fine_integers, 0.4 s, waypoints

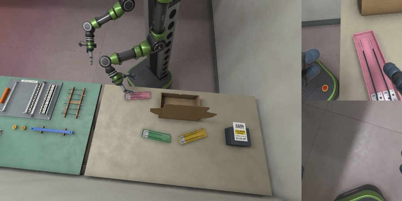R 458 -239 -21, 44 -2 -90, -32 -94 -14, 126, tips 0 -75 146, 12 74 147, -12 74 147. L 359 271 95, -54 53 -65, 77 62 -14, 86, tips 0 52 145, 12 -51 147, -12 -51 147. Base. Camera 547 710 995, -22 -28 -94, -77 64 -1
45757,-23863,-2113,-29514,5434,-6813,12610,0,-7484,14559,1151,7362,14674,-1152,7362,14674,35925,27068,9466,-10565,-20452,-3048,8568,0,5201,14542,1152,-5062,14652,-1152,-5092,14687,0,0,0

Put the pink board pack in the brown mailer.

45775,-23868,-2139,-29516,5434,-6825,12610,0,-7483,14560,1151,7360,14675,-1151,7360,14675,39168,30872,9737,-8924,-20620,-2323,8610,0,5229,14539,1151,-5098,14650,-1151,-5101,14607,0,23,0
